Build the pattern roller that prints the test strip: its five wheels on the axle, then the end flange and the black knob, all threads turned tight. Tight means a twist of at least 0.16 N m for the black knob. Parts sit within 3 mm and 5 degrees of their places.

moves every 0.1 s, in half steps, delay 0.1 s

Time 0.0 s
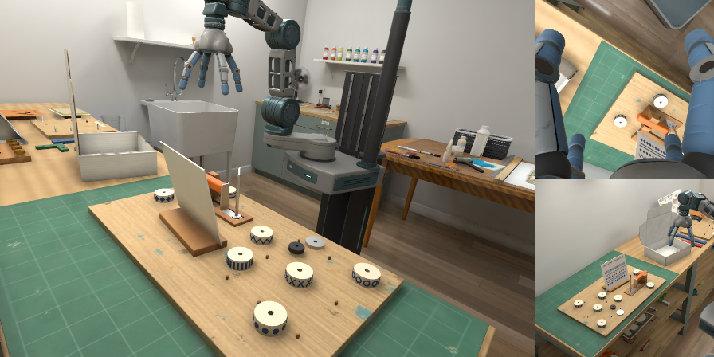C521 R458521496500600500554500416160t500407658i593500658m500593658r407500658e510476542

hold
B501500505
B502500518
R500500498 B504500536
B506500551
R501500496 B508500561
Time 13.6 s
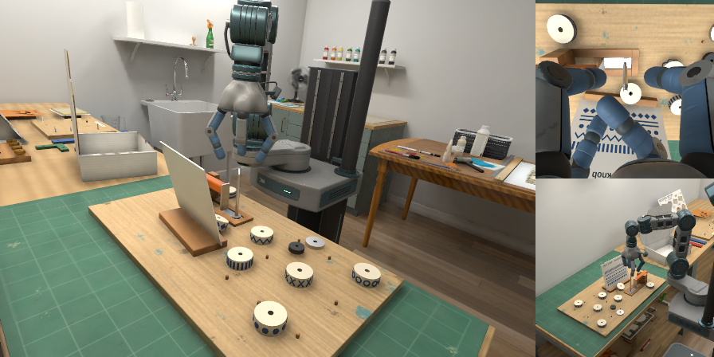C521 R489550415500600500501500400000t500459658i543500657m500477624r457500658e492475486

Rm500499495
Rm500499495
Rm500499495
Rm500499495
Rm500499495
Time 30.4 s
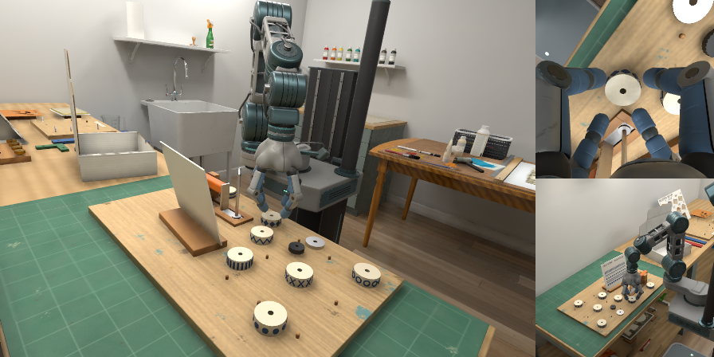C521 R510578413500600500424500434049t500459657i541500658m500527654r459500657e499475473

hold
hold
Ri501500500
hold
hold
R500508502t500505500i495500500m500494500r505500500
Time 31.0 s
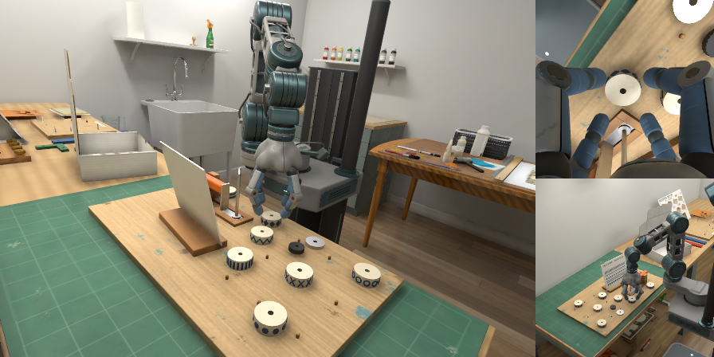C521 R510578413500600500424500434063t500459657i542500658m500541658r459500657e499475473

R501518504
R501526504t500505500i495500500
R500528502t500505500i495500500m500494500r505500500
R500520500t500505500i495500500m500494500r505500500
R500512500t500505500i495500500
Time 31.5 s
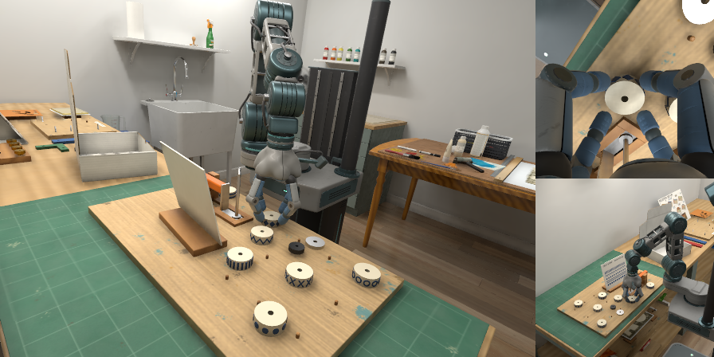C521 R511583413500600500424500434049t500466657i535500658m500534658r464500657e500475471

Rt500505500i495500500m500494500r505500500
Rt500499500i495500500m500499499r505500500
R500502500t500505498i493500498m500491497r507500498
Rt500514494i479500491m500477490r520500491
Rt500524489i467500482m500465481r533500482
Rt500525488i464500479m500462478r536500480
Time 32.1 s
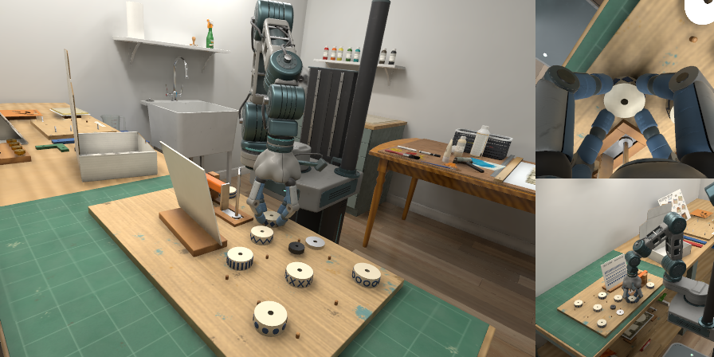C521 R511584413500600500424500434042t500469657i530500657m500530658r469500657e500476470

Rm500463479
Ri465500480
hold
R500496500
R500486500
R498468500e487500522
R496450503500498500500e484498532
R491432507500486500500
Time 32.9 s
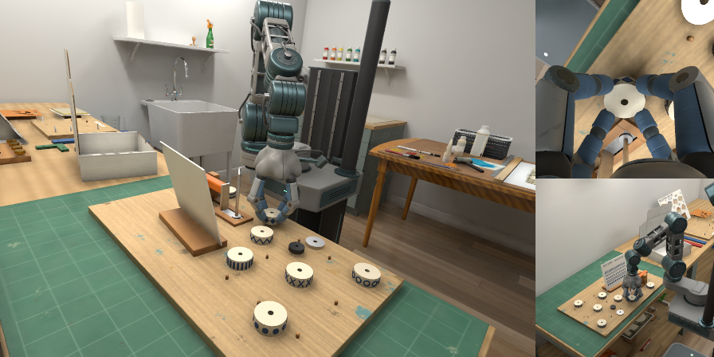C521 R511581413500600500425500434042t500470656i530500657m500530657r469500657e499476472

R487418510500468500500
R478410515500452500500
R470408516502446500500
R459416510502442500500
R447428499502438500500
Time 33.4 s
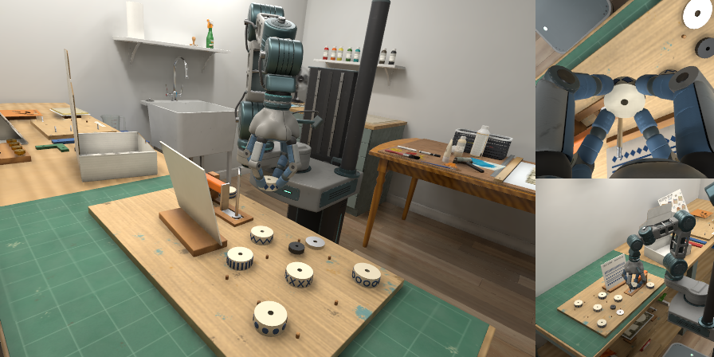C521 R506560416500600499448499415042t500470656i530500657m500530657r469500657e495476485

R440450492502438500500
R438474490500444500500
R450494491500458500500
R465504493500474502500
R481506495500486502500
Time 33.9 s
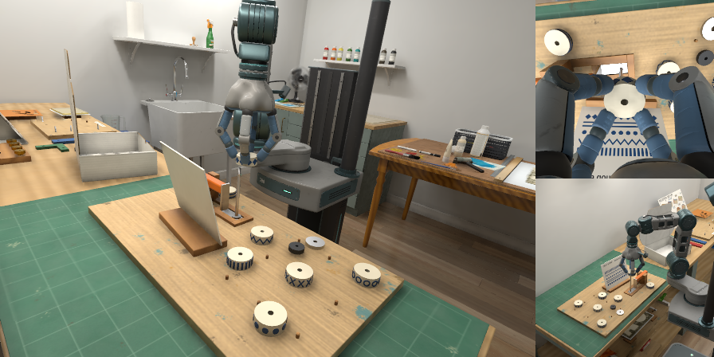C521 R492549415501600500495500400042t500470656i530500657m500530657r469500657e492475487

hold
hold
hold
hold
R500506500
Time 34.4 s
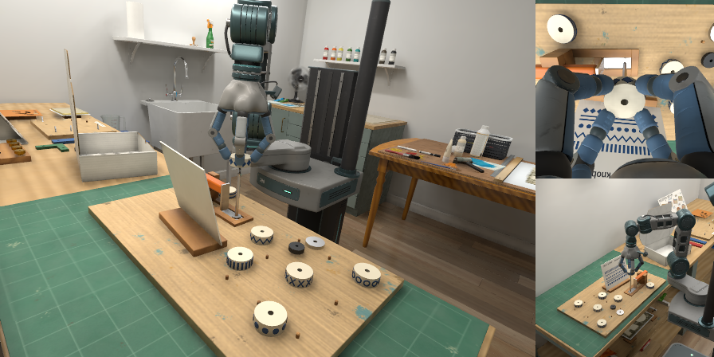C521 R490550414500600500501500400042t500470656i530500657m500530657r469500657e492475486

R500512500
R500518500
R500522500
R498534500
R500544500
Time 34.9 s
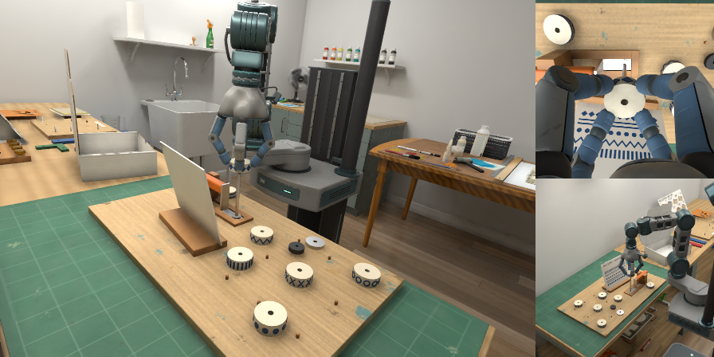C521 R490553414500600500501500400042t500470656i530500657m500530657r469500657e492475485

R500558500
R500566500
R500570500
R500570500
R500562502
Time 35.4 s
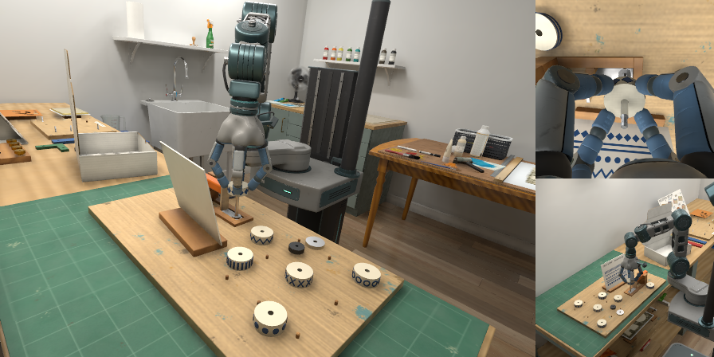C521 R489569414500600500501500400042t500470656i530500657m500530657r469500657e491475480

R500552502
R500536500
R500522500
R500510500t500523490r535500480
hold
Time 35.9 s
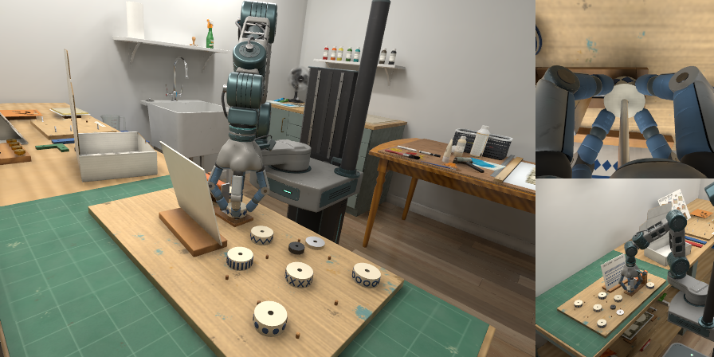C521 R489581414500600500501500400042t500470656i530500657m500530657r469500657e491476474

hold
hold
R500498500t500512496i481500492m500480492r519500492
R500494500t500500499i499500500m500501500r500500501
R500486500t500498500i502500500m500502500r498500500
R500476500t500496500i504500500m500504500r496500500
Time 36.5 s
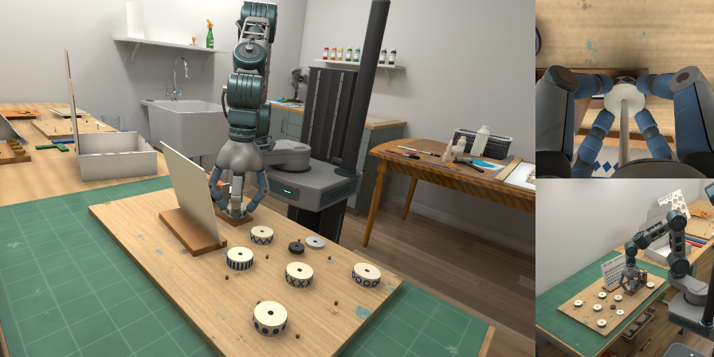C521 R489581414500600500501500400044t500468657i531500658m500532658r468500658e491476475

R500456502t500490500i511500499m500511499r490500499
R500434500t500484500i516500499m500515499r485500499
R500412500t500489501i512500500m500512500r489500500
R500402502m500506500
R495410511
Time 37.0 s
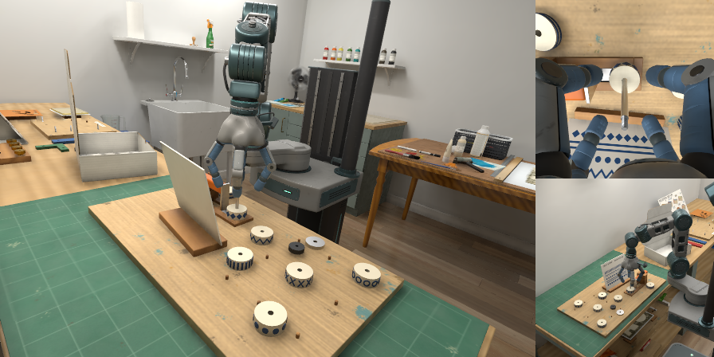C521 R490564414500600500501500400073t500453657i546500657m500546657r455500657e492475482

R489428524
R482452549
R480472573
R486498593
R496520600e487516597
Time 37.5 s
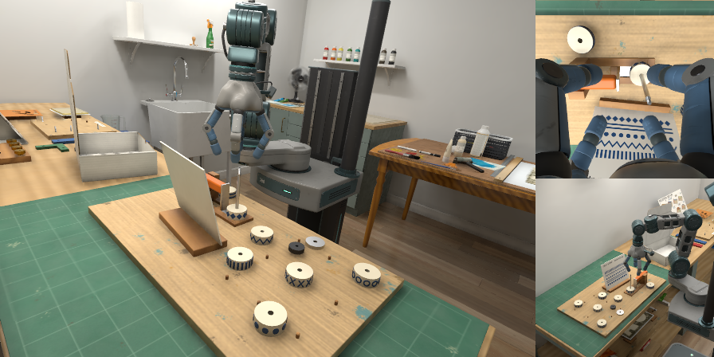C521 R486550427500600499501499400074t500453658i547500657m500546657r454500657e491476496

R501538597
R502550587
R493566564
R483580541e490492516
R481580523e484478488
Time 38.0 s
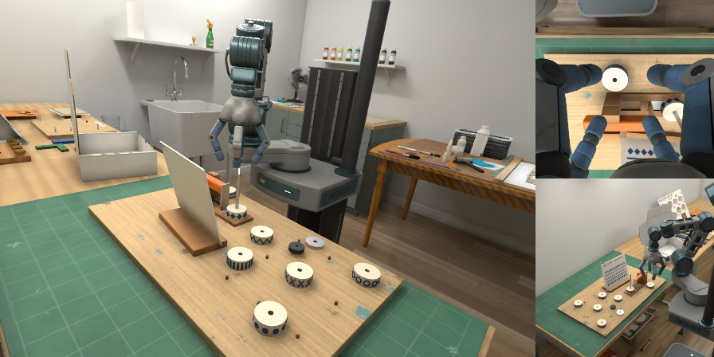C521 R485563448500600500501500400074t500453658i547500657m500546657r454500657e489481518

R486572512e486478474
R493552505e492486475
R498532500
R500514500
hold
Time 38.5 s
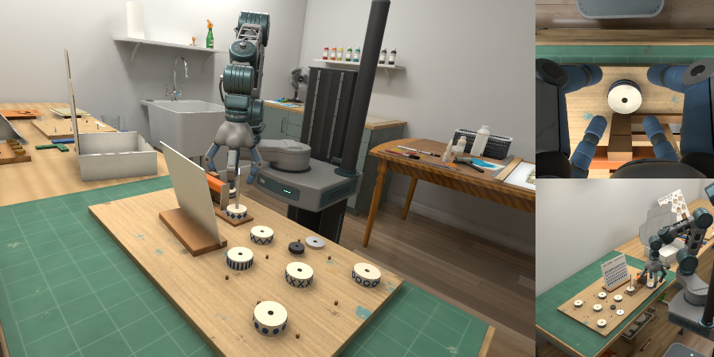C521 R483578450500600500501500400074t500453658i547500657m500546657r454500657e486477513

R500500500
hold
hold
R497510494t500506500i495500500m500495500r505500500
R493522491
R493530491t500506500
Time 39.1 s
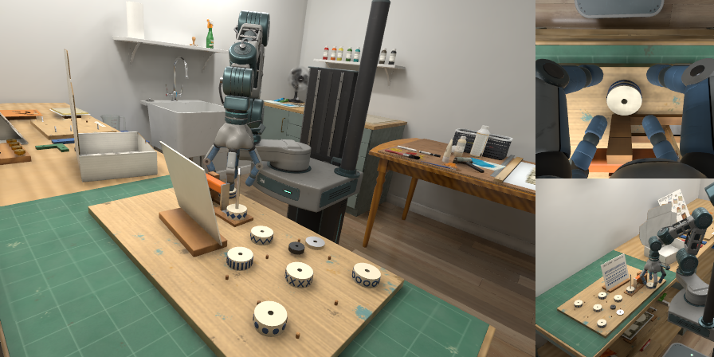C521 R482579450500600500501500400069t500456658i545500657m500544657r456500657e486477512

R495530493t500506500i495500500m500495500r505500500
R499524496t500506500i496500500m500495500r504500500
R500516500t500506500i496500500r504500500
Rt500506500i496500500m500495500r504500500
Rt500506500i496500500m500495500r504500500
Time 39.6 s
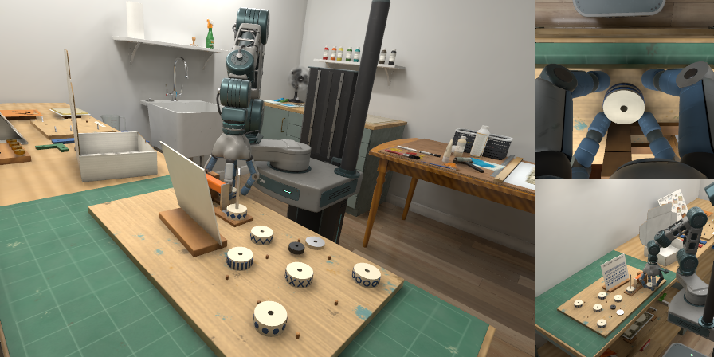C521 R481585448500600500501500400053t500465658i538500657m500538657r462500657e486476505

Rt500506500i496500500r504500500
Rt500506500i496500500m500501500r499500500
R500500500t500501499i496500500r499500500
Rt500500499i496500500
Ri496500501
Ri496500500
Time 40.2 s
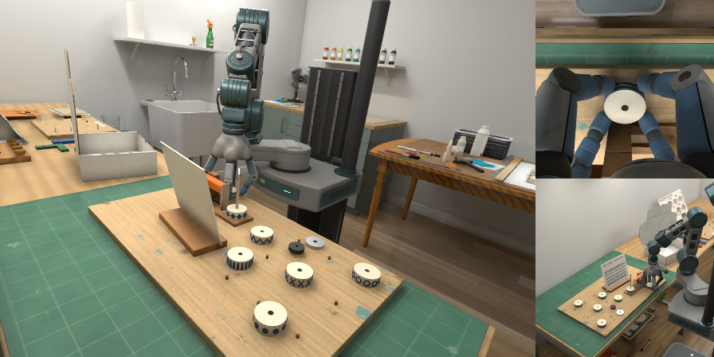C521 R481585448500600500501500400048t500471657i532500657m500537658r463500657e486476505

Ri495500500
Ri494500500
Rt500503499i494500498m500494498r506500498
Rt500513495i481500491m500479492r521500492
Rt500521490i469500482m500467484r535500484
Rt500522489i466500479m500464482r538500481
hold
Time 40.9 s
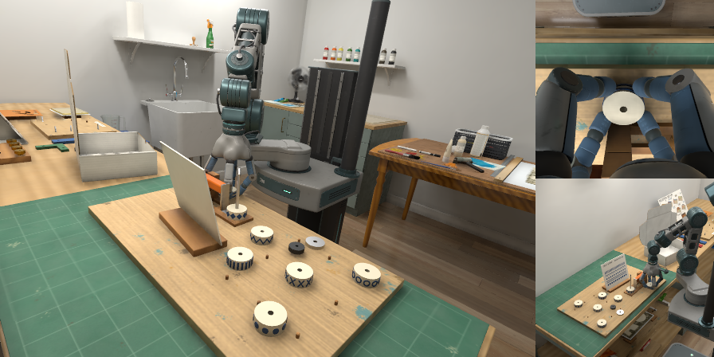C521 R481585448500600500501500400042t500473656i526500657m500534656r464500657e486476505

hold
Ri468500481r538500481
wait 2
R500490500
R502476500e493498519
R508452503
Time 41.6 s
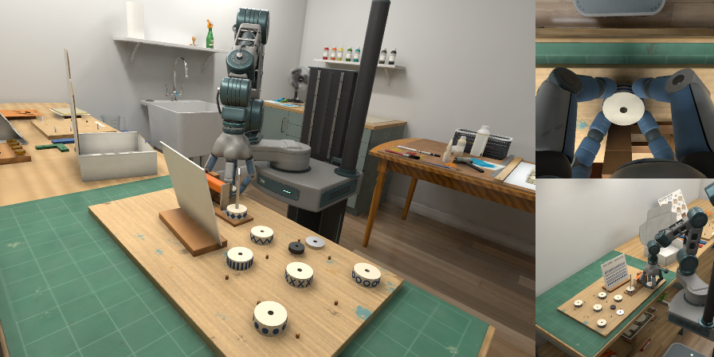C521 R482584448500600500501500400041t500474656i525500656m500534656r464500657e486476505

R517434506
R523424489
R524422470
R523418448
R520418427
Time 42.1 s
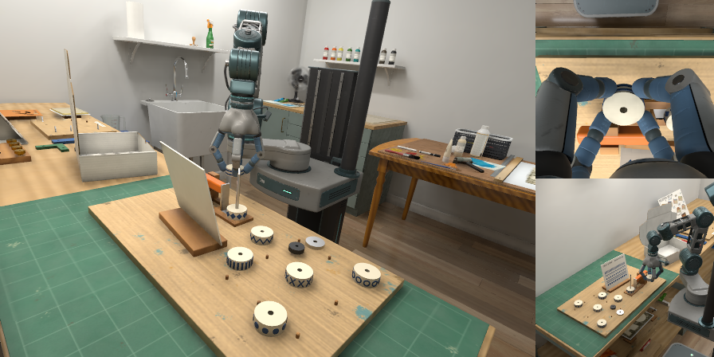C521 R486566445500600500501500400041t500474656i525500656m500534656r464500657e485476513

R518428409
R517440403
R513462405
R511482418
R506496441
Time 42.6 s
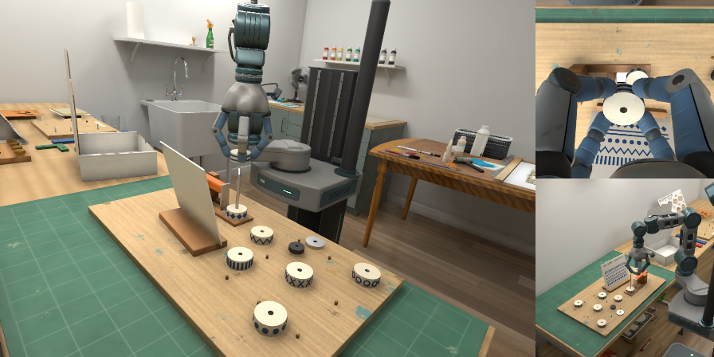C521 R490551422500600501501501400041t500474656i525500656m500534656r464500657e486475496

R503500463
R500500482
hold
hold
Ri469501481r538501480
hold
